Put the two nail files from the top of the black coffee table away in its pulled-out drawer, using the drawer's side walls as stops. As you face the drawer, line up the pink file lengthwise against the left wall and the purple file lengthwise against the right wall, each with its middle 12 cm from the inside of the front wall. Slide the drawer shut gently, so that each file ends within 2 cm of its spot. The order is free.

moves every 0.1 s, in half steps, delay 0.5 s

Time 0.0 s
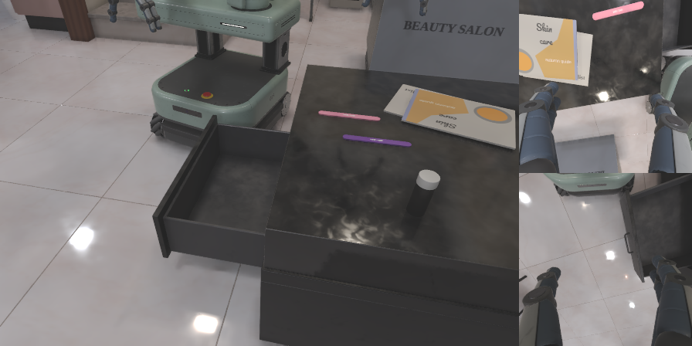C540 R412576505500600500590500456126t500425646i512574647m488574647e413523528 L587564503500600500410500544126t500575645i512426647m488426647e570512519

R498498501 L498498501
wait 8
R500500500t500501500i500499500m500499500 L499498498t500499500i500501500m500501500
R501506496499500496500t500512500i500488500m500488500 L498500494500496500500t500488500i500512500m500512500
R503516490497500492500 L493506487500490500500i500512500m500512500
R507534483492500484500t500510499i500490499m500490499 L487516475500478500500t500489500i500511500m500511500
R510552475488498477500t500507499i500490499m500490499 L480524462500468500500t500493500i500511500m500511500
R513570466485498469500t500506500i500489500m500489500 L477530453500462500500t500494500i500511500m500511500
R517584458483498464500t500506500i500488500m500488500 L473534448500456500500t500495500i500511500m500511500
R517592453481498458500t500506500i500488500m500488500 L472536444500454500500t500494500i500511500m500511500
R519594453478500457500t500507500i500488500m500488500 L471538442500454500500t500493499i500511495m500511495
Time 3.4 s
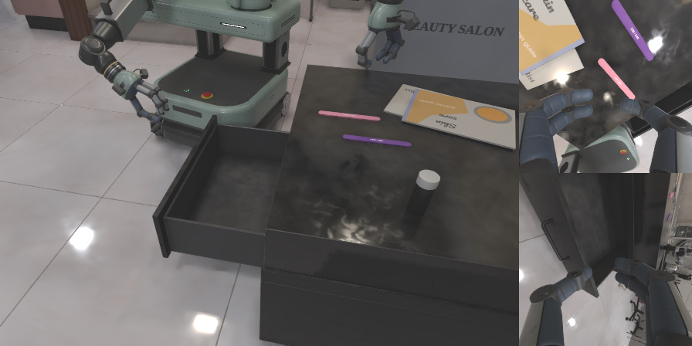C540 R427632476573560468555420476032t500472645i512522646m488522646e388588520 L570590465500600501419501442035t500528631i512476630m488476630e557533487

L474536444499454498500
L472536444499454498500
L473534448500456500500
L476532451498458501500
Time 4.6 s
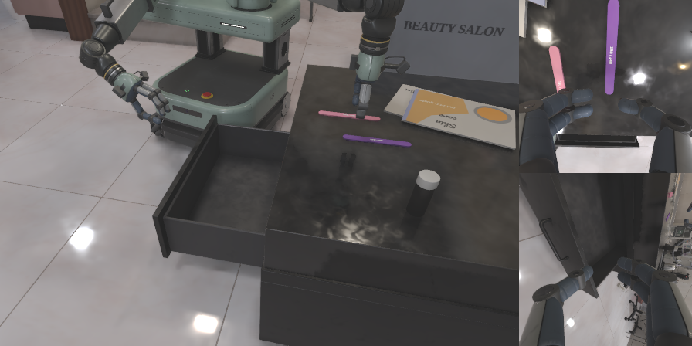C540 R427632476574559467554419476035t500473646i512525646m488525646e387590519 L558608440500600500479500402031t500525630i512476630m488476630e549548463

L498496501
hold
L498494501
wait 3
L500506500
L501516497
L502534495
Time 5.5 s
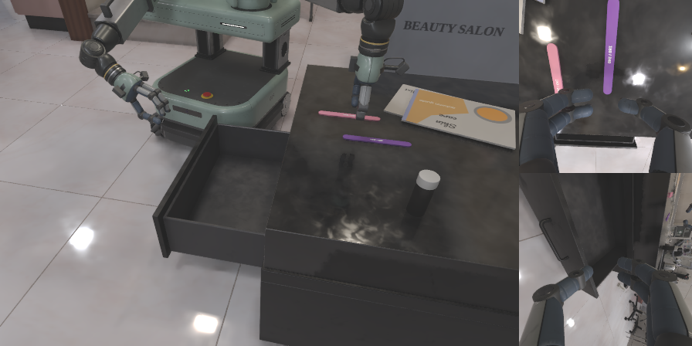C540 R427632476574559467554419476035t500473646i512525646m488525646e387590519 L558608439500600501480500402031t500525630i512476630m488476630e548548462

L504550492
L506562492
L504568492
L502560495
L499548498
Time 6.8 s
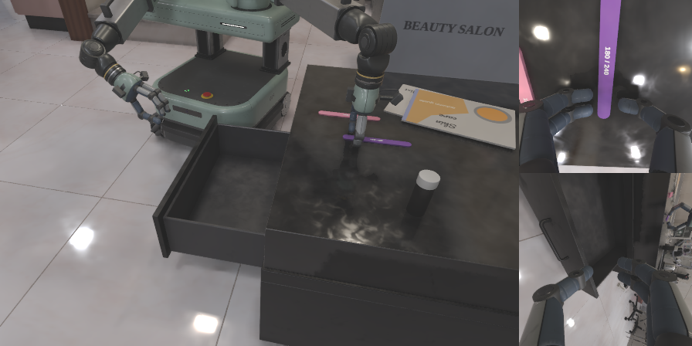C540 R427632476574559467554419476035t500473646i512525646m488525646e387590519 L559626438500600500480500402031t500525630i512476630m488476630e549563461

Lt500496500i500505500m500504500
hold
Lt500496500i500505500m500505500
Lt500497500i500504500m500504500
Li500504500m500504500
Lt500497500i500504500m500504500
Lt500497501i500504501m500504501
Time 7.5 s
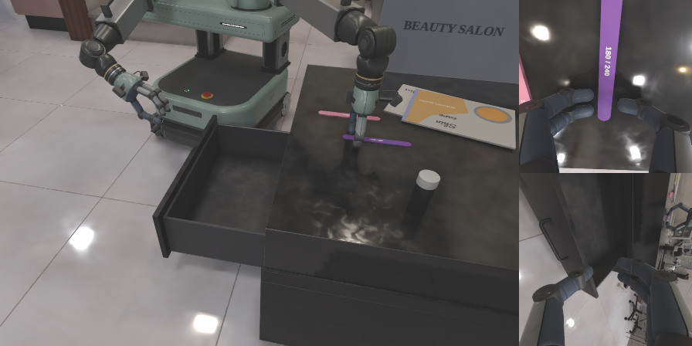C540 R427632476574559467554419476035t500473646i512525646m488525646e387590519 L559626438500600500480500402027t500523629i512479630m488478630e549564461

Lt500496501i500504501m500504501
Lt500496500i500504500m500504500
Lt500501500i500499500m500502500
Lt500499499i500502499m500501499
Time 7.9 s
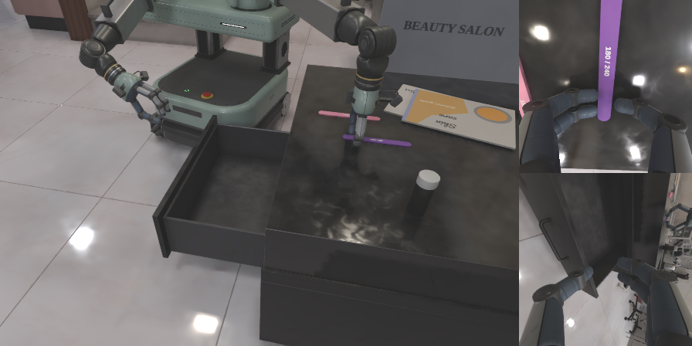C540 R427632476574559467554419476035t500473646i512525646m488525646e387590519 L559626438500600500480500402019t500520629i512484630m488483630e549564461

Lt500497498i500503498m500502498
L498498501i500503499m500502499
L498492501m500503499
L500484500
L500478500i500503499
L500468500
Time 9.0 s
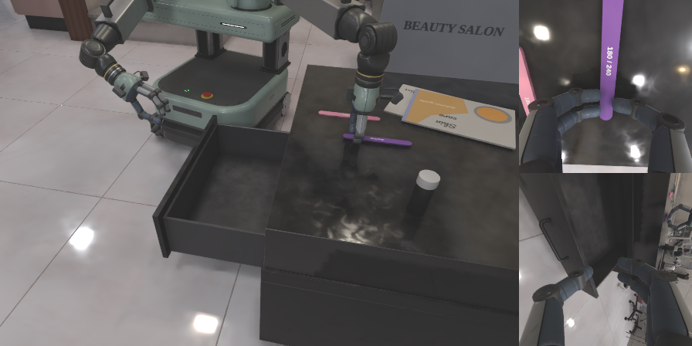C540 R427632476574559467554419476035t500473646i512525646m488525646e387590519 L559624438500600500480500402013t500517629i512487630m488487630e549563461

hold
hold
hold
Rt500505500i500495500m500495500 L491496499500504500500
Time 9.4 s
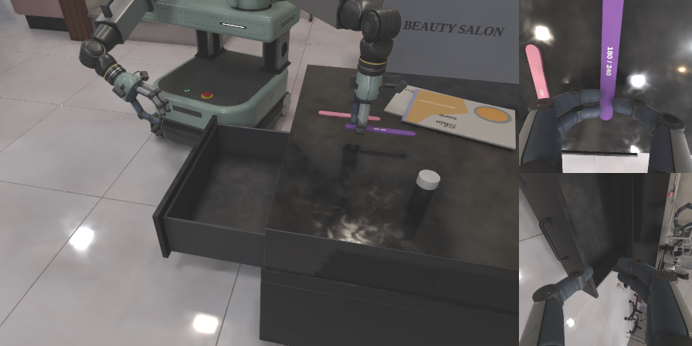C540 R427632476574559467554419476035t500473646i512525646m488525646e387590519 L559617438500600500480500402013t500517629i512487630m488487630e549556461

L479496501500506500500
Rt500505500i500495500m500495500 L456494501500514500500
Rt500505500i500495500m500495500 L433492503500520500500
Rt500505500i500495500m500495500 L406490504500528500500
Rt500505500i500495500m500495500 L387490504500534500500
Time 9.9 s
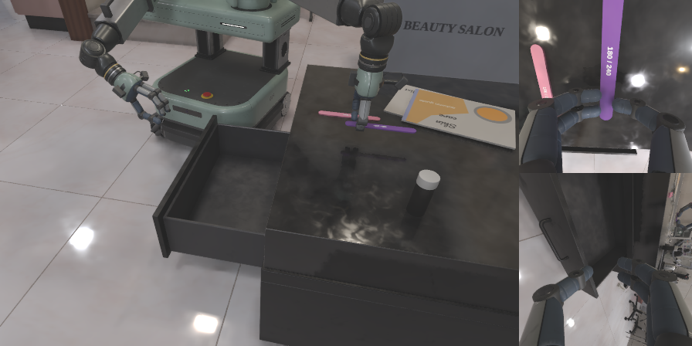C540 R427632476574559467554419476035t500473646i512525647m488525647e387590519 L559615438500600500480500402013t500517629i512487630m488487630e549555461

Rt500505500i500495500m500495500 L372490503500540500500
Rt500505500i500495500m500495500 L365488503500542500500
Rt500505500i500495500m500495500 L362488505500542500500
Rt500505500i500495500m500495500 L362488505500542500500
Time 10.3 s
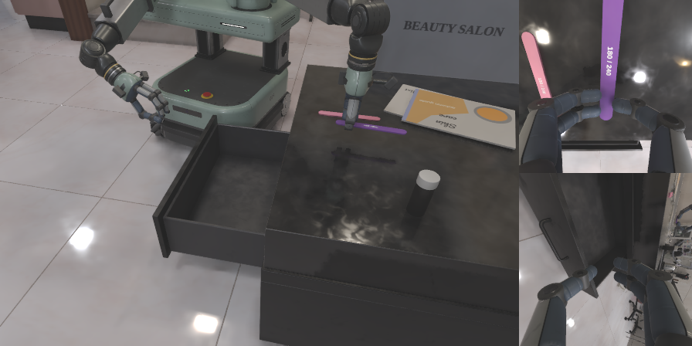C540 R427632476574559467554419476022t500480646i512519647m488519647e387590519 L551615438500600500472500404013t500517629i512487630m488487630e544554461

Rt500505500i500495500m500495500 L362490505500542500500
Rt500505500i500495500m500495500 L363490504500544500500
Rt500505500i500495500m500495500 L376494504501544502500
Rt500504499i500497499m500497499 L391498503501546502500
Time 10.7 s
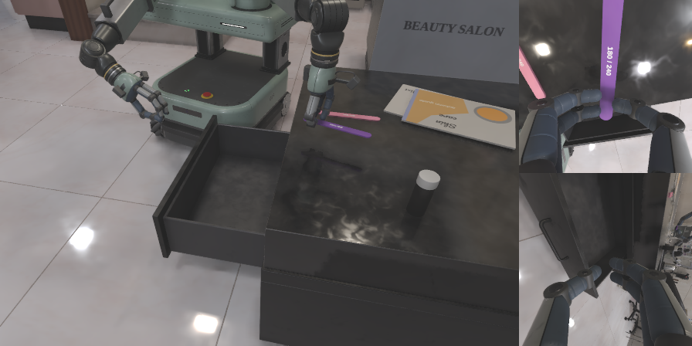C540 R427632476574559467554419476010t500486646i512513647m488513647e387590519 L530613438500600500451500413013t500517629i512487630m488487630e526553462

Rt500511494i500491496m500491496 L411504500501546502500
Rt500519489i500484492m500484492 L426508501500548500500
Rt500521488i500483492m500483492 L442514499500548500500
Rt500513493i500490495m500490495 L454518497500548500500
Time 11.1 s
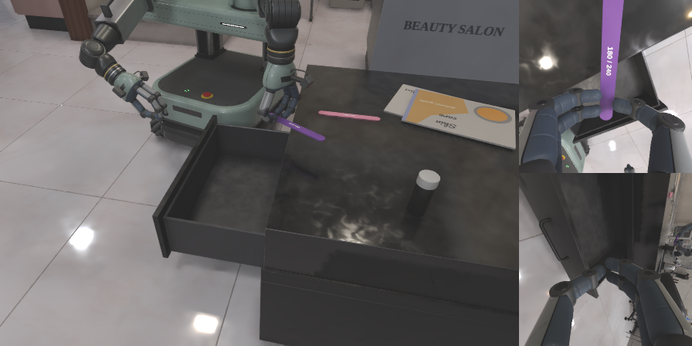C540 R427632476574559467554419476000t500492646i512507647m488507647e387590519 L507612438501600500431500428013t500517629i512487630m488487630e506552463

Rt500506497i500495498m500495498 L466520495499546503500
Rt500499500i500501500m500501500 L473522495499546503500
Rt500498500i500501500m500501500 L482524496500546500500
Rt500499500i500501500m500501500 L488526496500548500500
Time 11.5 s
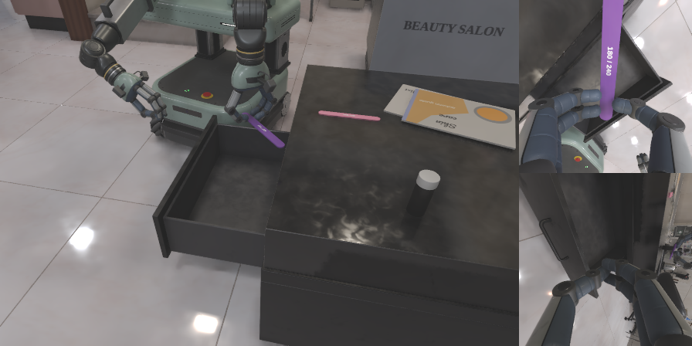C540 R427632476574559467554419476000t500498643i512503645m488503645e387590519 L492613438500600500414500449013t500517629i512487630m488487630e493552463

L492528494500548500500
L495528493500548500500
L498528494500548500500
L498528494500546500500
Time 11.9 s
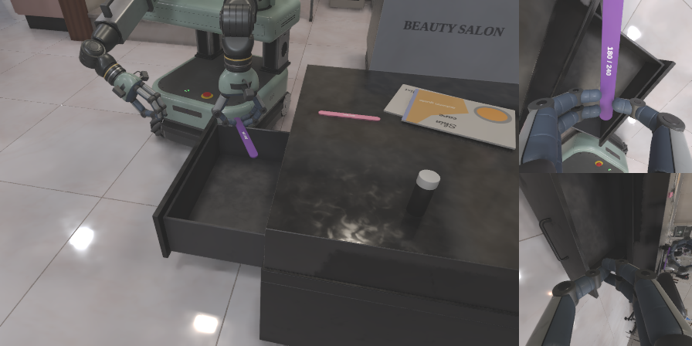C540 R427632476574559467554419476000t500496644i512504646m488504646e387590519 L486617437500600500403500474013t500517629i512487630m488487630e487555462

Rt500501500 L498530494500546500500
Ri500499500m500499500 L498530494498546501500
L500530494498548501500
L500528494500548500500
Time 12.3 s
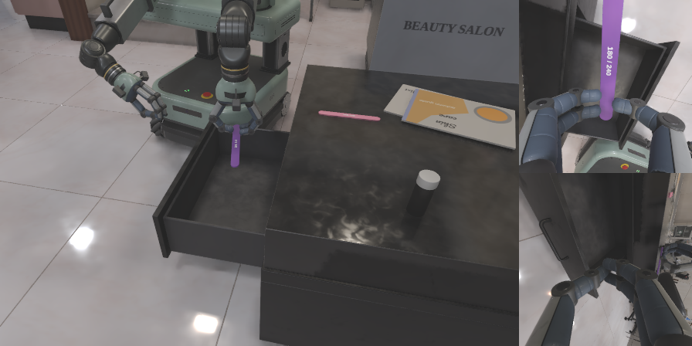C540 R427632476574559467554419476000t500496644i512504646m488504646e387590519 L485622436500600500400500502013t500517629i512487630m488487630e486560461

L500528494500548500500
Rt500501500 L498530494500548500500
L498530494500548500500
L498528494500546500500
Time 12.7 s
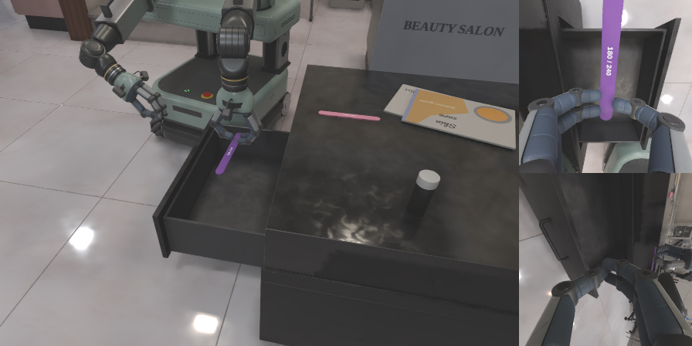C540 R427632476574559467554419476000t500496644i512504646m488504646e387590519 L484627435500600500404500529013t500517629i512487630m488487630e485564460

L500528494500546500500
L500530494500546500500
L500530494500548500500
L498528494498548501500
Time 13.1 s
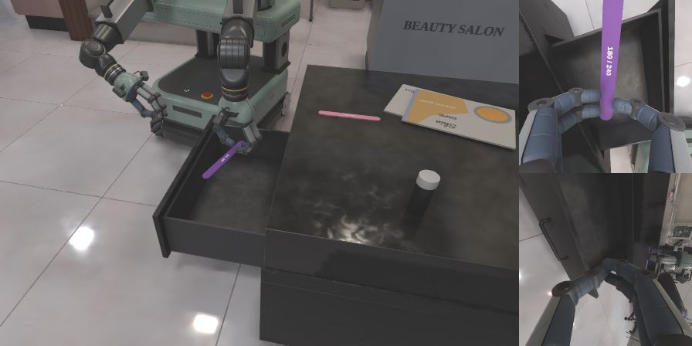C540 R427632476574559467554419476000t500496644i512504646m488504646e387590519 L484632434500600500416500554013t500517629i512487630m488487630e485568459

L498528494498548501500
L498530494500548500500
L500530494500548500500
L500528494500546500500
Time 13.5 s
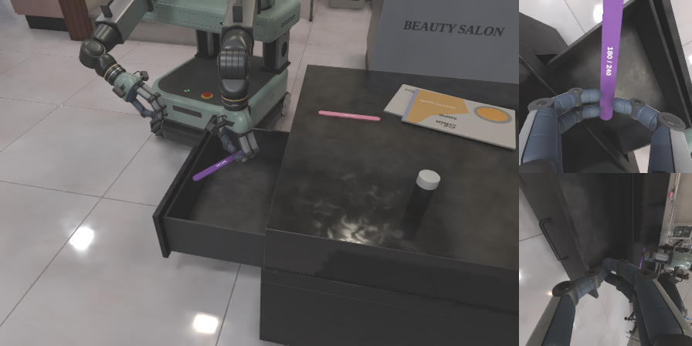C540 R427632476574559467554419476000t500496644i512504646m488504646e387590519 L484638433500600500434500575013t500517629i512487630m488487630e485573458

L501528496500546500500
L498530494500546500500
L498530494500548500500
L498528494500548500500
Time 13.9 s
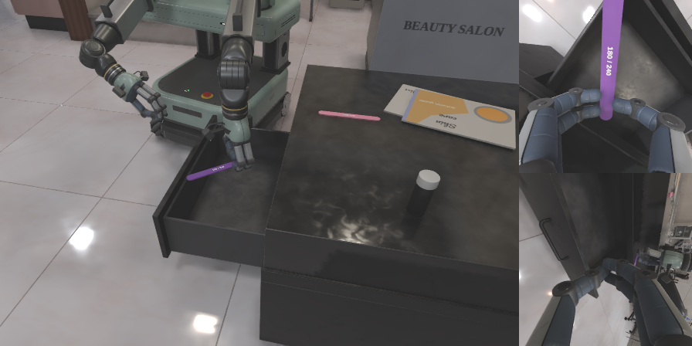C540 R427632476574559467554419476000t500496644i512504646m488504646e387590519 L484643432500600500457500590013t500517629i512487630m488487630e485578457

L500528494500548500500
L500528494500546500500
L501524496498538501500
L499516496498528501500
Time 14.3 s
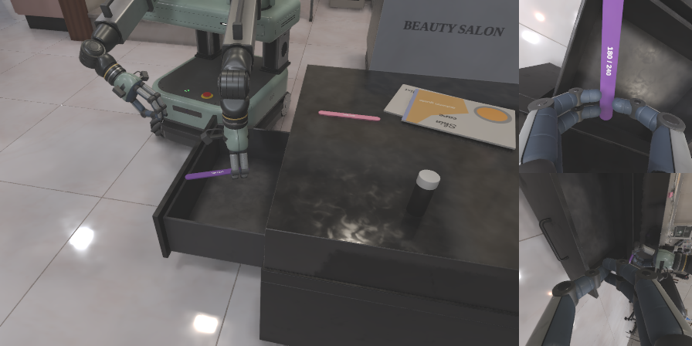C540 R427632476574559467554419476000t500496644i512504646m488504646e387590519 L484648431500600500483500599013t500517629i512487630m488487630e485582456

hold
hold
hold
hold
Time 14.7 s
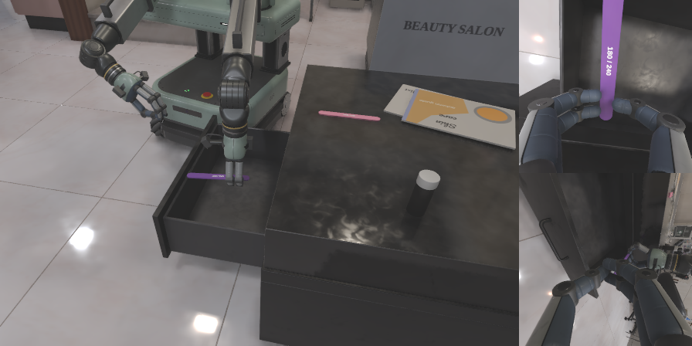C540 R427632476574559467554419476000t500496644i512504646m488504646e387590519 L484654430500600500511500599013t500517629i512487630m488487630e485587454

L500500500
R500504500e500506500 L500504500e499506498
R500514500e500518500 L500516500e500516500
R500528500e498532501 L501528502e499530498
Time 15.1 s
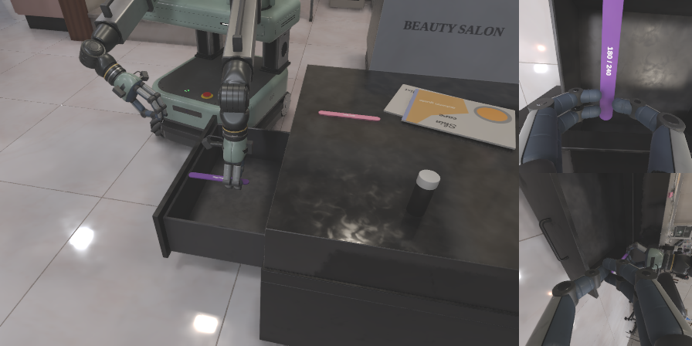C540 R427632476574559467554419476000t500496644i512504646m488504646e387590519 L484655430500600500520500598013t500517629i512487630m488487630e485589454

R501542502e498546501 L501542502e499544498
R499556503e498558501 L500556500e499558498
R498566501e497568499 L500566500e499566498
R500566500e499568498 L500566500e499566498
R500564500e499566498 L500564500e499564498
R500562500e499564498 L500560500e499562498
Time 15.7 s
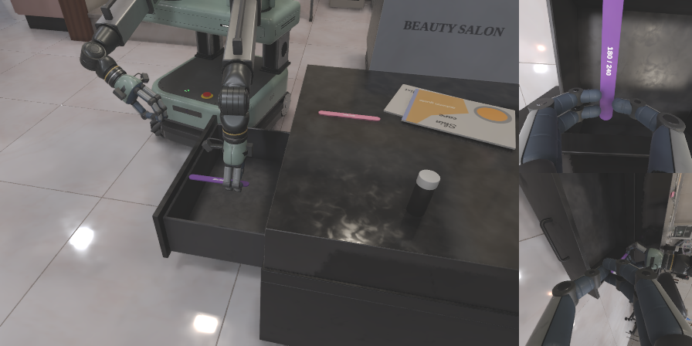C540 R427635476574559467554419476000t500496644i512504646m488504646e387592519 L484658430500600500520500598013t500517629i512487630m488487630e485591454

R500558500e499560498 L500558500e499560498
R500556500e499558498 L500554500e497558499
R500556500e499558498 L500556500e497558499
R500558500e499560498 L500556500e497558499
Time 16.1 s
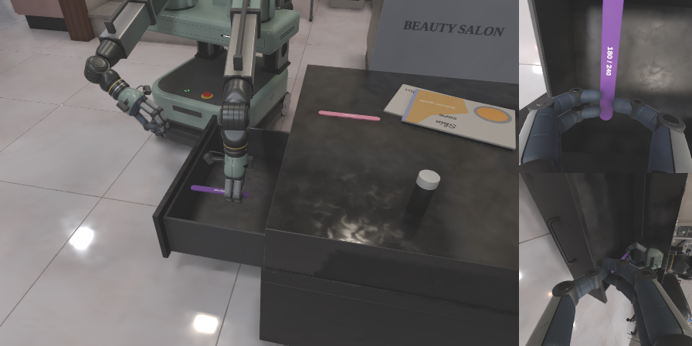C540 R427645476574559467554419476000t500496644i512504646m488504646e387602519 L484668430500600500520500598013t500517629i512487630m488487630e485602454

R500558500e499560498 L498558501e497560499
R500558500e498560501 L498558501e499560498
R500556500e498558501 L500556500e499558498
R500554500e498558501 L500554500e499556498
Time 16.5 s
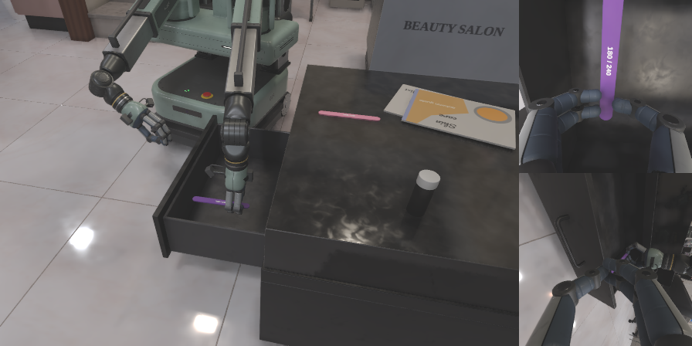C540 R427656476574559467554419476000t500496644i512504646m488504646e387613519 L484679430500600500520500598013t500517629i512487630m488487630e485612454

R500550500e498554501 L500550500e499552498
R500540500e498544501 L501540502e500544500
R500528500 L501526502
L500512500
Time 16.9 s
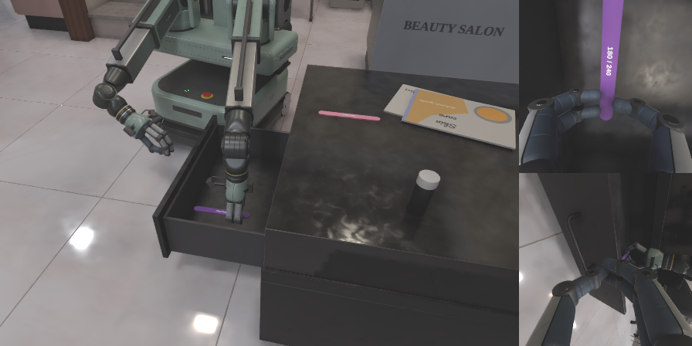C540 R427666476574559467554419476000t500496644i512504646m488504646e387623519 L484689430500600500520500598013t500517629i512487630m488487630e485622454

hold
hold
hold
hold
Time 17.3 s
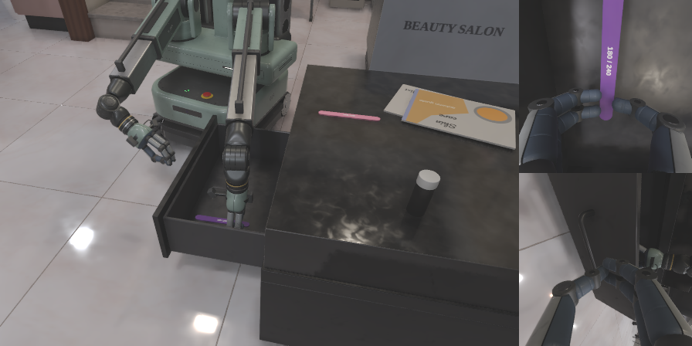C540 R427675476574559467554419476000t500496644i512504646m488504646e387632519 L484698430500600500520500598013t500517629i512487630m488487630e485631454

L501510502502502499500
L501520502
L501534502
L498540501
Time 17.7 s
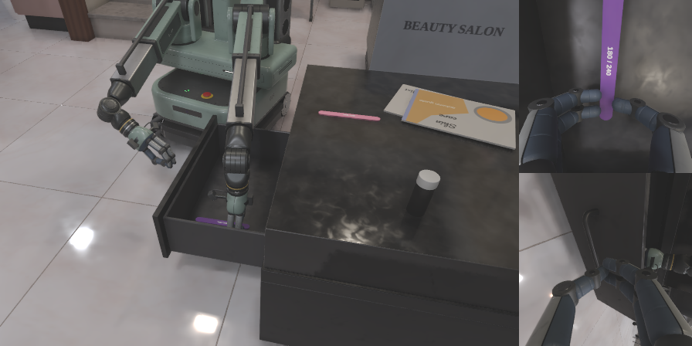C540 R427676476574559467554419476000t500496644i512504646m488504646e387634519 L484699430500600500520500598013t500517629i512487630m488487630e485633454

L498538501
L499530503
L501518502
hold
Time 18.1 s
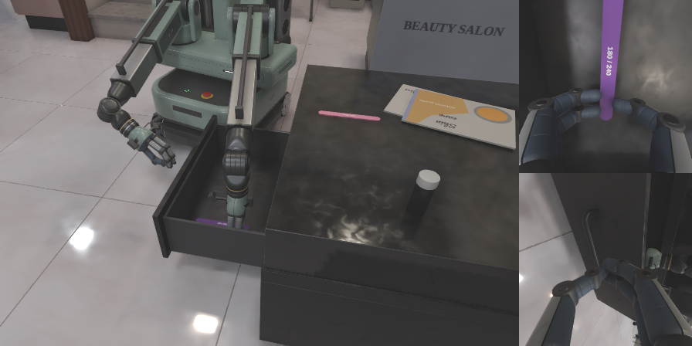C540 R427676476574559467554419476000t500496644i512504646m488504646e387634519 L484702430500600500520500598013t500517629i512487630m488487630e485634454

hold
Lm500501500
L500502500t500499500i500501500
Lt500501500i500499500m500499500
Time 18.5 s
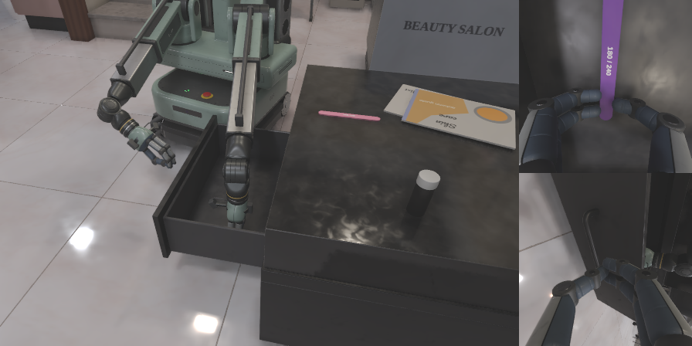C540 R427676476574559467554419476000t500496644i512504646m488504646e387634519 L484708430500600501521499598013t500517629i512487630m488487630e485640454

L500500500t500503500i500496500m500496500
Lt500506500i500494500m500494500
Lt500510500i500489500m500489500
L500488500t500508501i500490501m500491501
L500476500i500494501m500494501
L500452500t500499500
L503430503t500498500
L508406512
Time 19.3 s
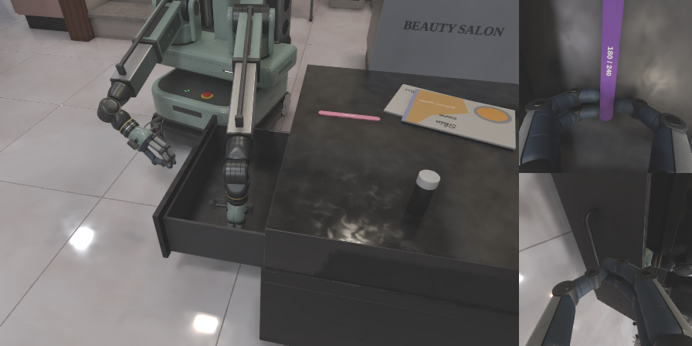C540 R427677476574559467554419476000t500496644i512504646m488504646e387634519 L484708430500600501521499598018t500520629i512484630m488484630e485640454

L514386522
L518374532
L519370536
L522368537
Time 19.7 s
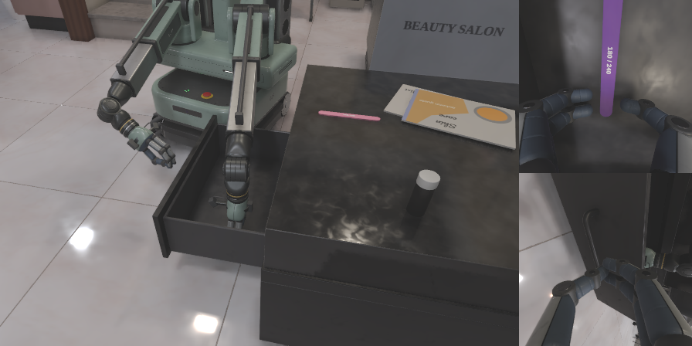C540 R427677476574559467554419476000t500496644i512504646m488504646e387634519 L484705430500600500521500598034t500527630i512476631m488476631e485638454

L522368537
L522368539
L522368539
L522368539
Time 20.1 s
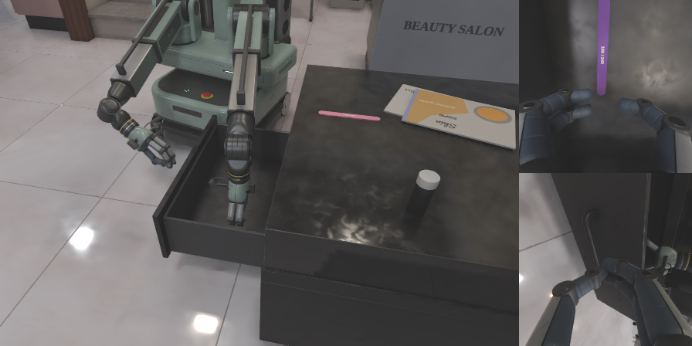C540 R427677476574559467554419476000t500496644i512504646m488504646e387634519 L486688433500600500521500598032t500525630i512476631m488476631e486623457

L522368537
L522368537
L524368538
L530370538
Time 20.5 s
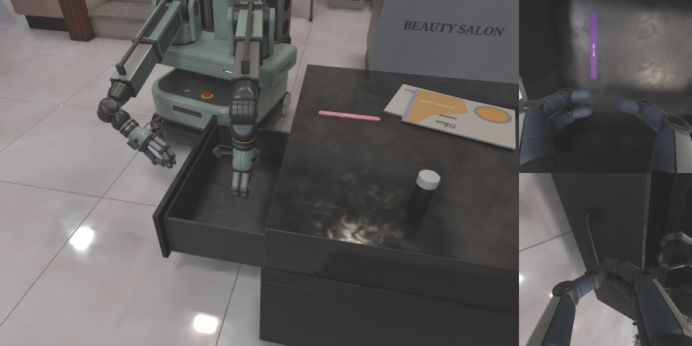C540 R427677476574559467554419476000t500496644i512504646m488504646e387634519 L489666439500600500521500598032t500525630i512476631m488476631e489604464

L539374539
L556382537
L571392538
L589408536
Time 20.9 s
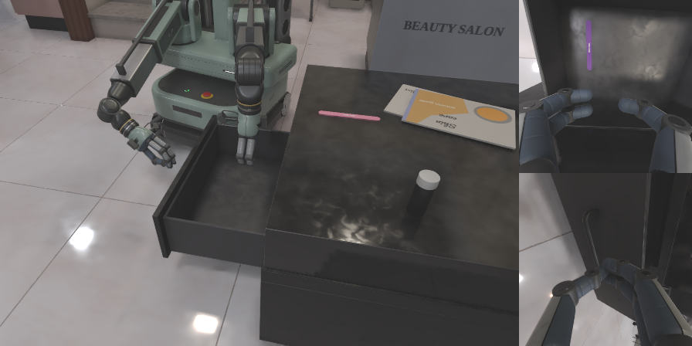C540 R427677476574559467554419476000t500496644i512504646m488504646e387634519 L493644445500600500521500598032t500525630i512476631m488476631e492586470

L605424533
L619446530
L628464525
L633480521
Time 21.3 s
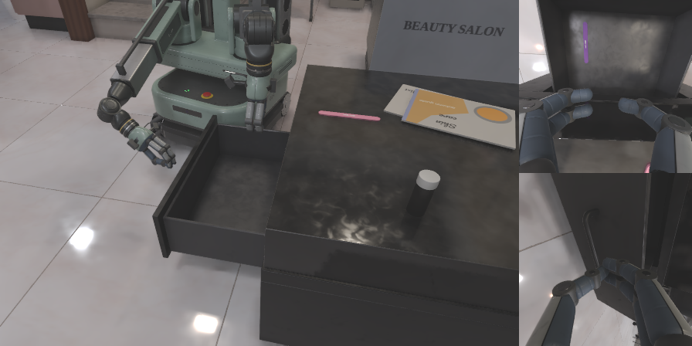C540 R427677476574559467554419476000t500496644i512504646m488504646e387634519 L499623452500600500521500598032t500525630i512476631m488476631e498568476

L636492518
L636500518
L633502516
L620502515
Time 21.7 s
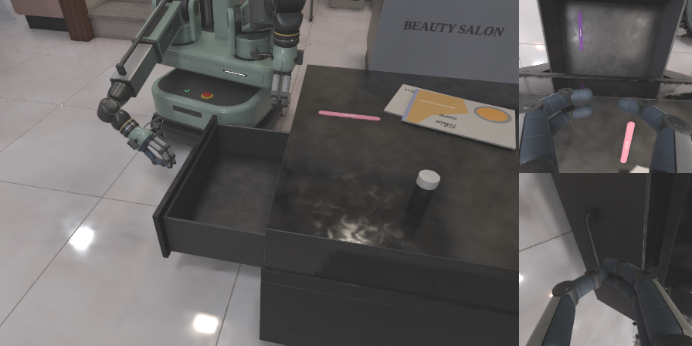C540 R427677476574559467554419476000t500496644i512504646m488504646e387634519 L516609458500600500521500598032t500525630i512476631m488476631e512557481

L602502512
L575500509
L551500507
R498498501
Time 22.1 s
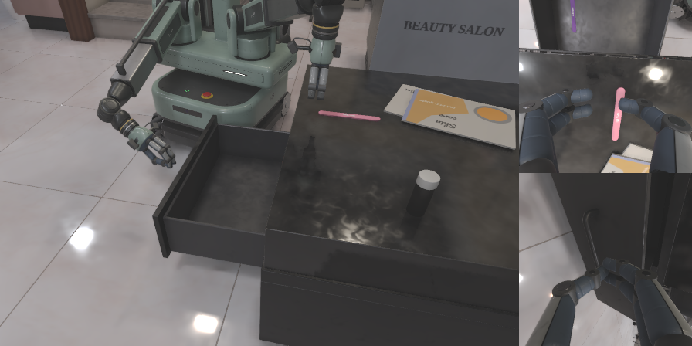C540 R427677476574559467554419476000t500496644i512504646m488504646e387634519 L538607461499600500521500598032t500525630i512476631m488476631e531555483

L511498502
hold
hold
L500498500
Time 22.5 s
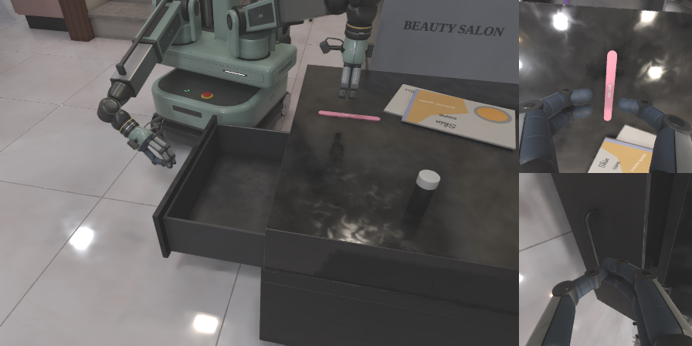C540 R427677476574559467554419476000t500496644i512504646m488504646e387634519 L556608464500600500521500598032t500525630i512476631m488476631e546555484

hold
L500502500
L500508500
L500522500
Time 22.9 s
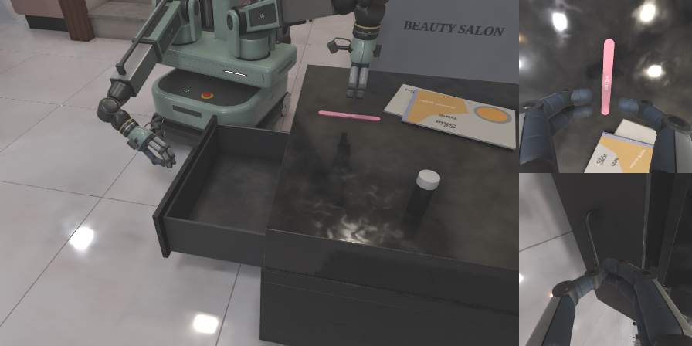C540 R427676476574559467554419476000t500496644i512504646m488504646e387634519 L560608464500600501521500598032t500525630i512476631m488476631e549555485

L501540502
L501556502
L501566502
L501566502
L501554502
L501540502
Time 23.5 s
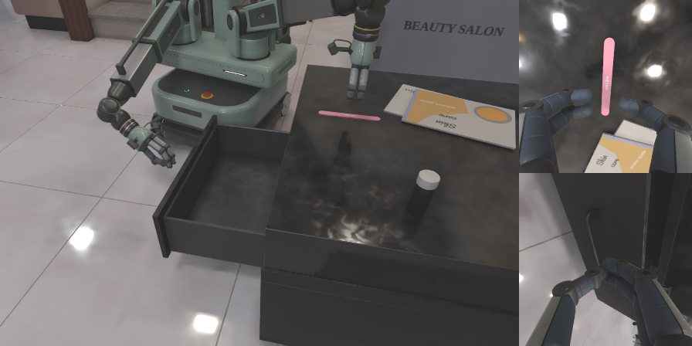C540 R427676476574559467554419476000t500496644i512504646m488504646e387634519 L560609464500600501521499598032t500525630i512476631m488476631e549556485

L500528500
L500518500
L500510500
hold
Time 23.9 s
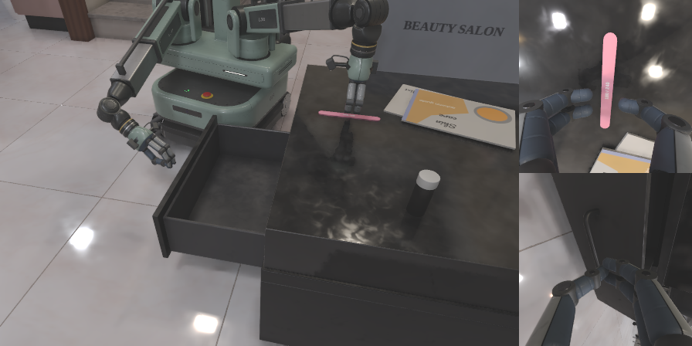C540 R427676476574559467554419476000t500496644i512504646m488504646e387634519 L560620464500600501521499598032t500525630i512476631m488476631e549565485

hold
Lt500495500i500505500m500505500
hold
Li500505500
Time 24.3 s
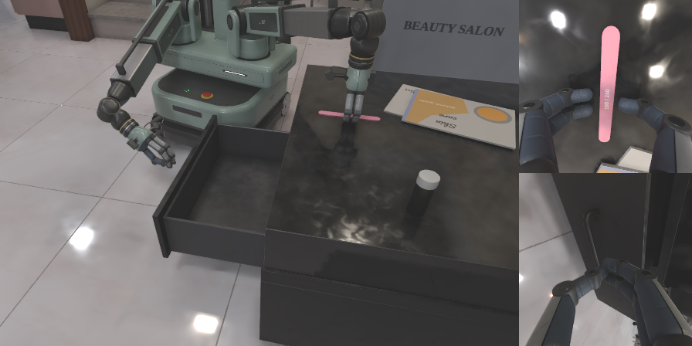C540 R427676476574559467554419476000t500496644i512504646m488504646e387634519 L560626464500600501521499598032t500525630i512476631m488476631e549571486

Lt500497500i500505500m500505500
Li500505500m500505500
Lt500498500
Lt500497500i500504500m500504500
Lt500496500i500504500m500504500
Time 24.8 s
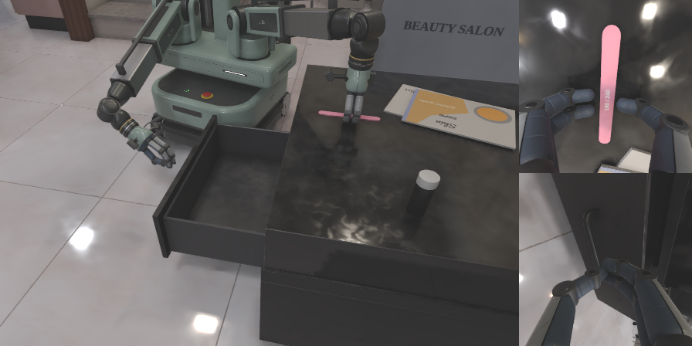C540 R427676476574559467554419476000t500496644i512504646m488504646e387634519 L560626464500600500521500598026t500522629i512479630m488479630e549571486

Lt500496500i500504500m500504500
Lt500501500i500500501m500500501
Lt500499499i500501499m500501499
Lt500498498i500502499m500502499
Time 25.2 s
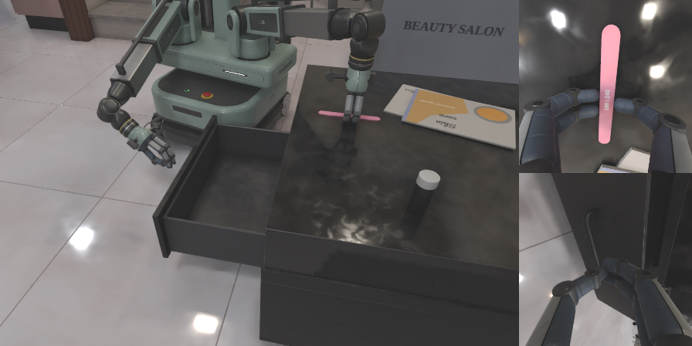C540 R427676476574559467554419476000t500496644i512504646m488504646e387634519 L560626464500600500521500598018t500519629i512484630m488484630e549571486

L498496501
L498490501t500496499i500503499
L498482501
L500478500m500502499
L500468500m500503499
L500456500
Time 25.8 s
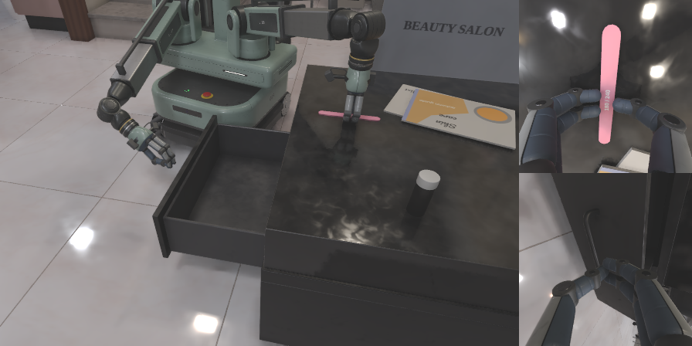C540 R427676476574559467554419476000t500496644i512504646m488504646e387634519 L560626464500600500521500598014t500518629i512487630m488487630e549571486

L500450500
L500454500
L500466500
L498480501
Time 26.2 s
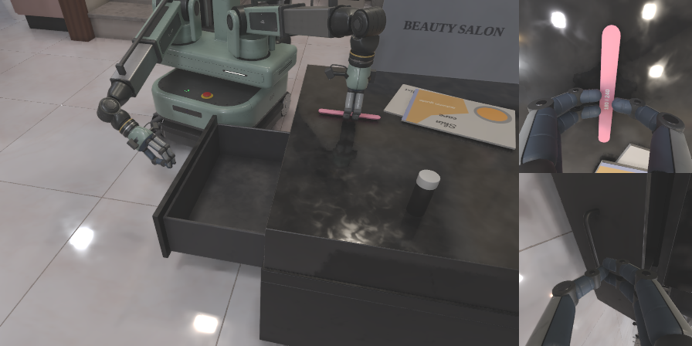C540 R427676476574559467554419476000t500496644i512504646m488504646e387634519 L560624464500600500521500598013t500517629i512487630m488487630e549569486

hold
hold
hold
L491496503t500496498i500504499m500504499
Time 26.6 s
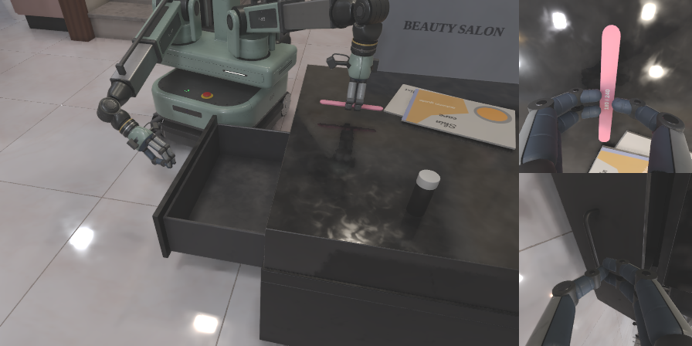C540 R427676476574559467554419476000t500496644i512504646m488504646e387634519 L560617464500600500521500598013t500517630i512487630m488487630e549563485

L477496508t500493496i500506497m500506497
L453494517t500490494i500508496m500508496
L428494525
L401492533t500489494i500509496m500509496
L383490540
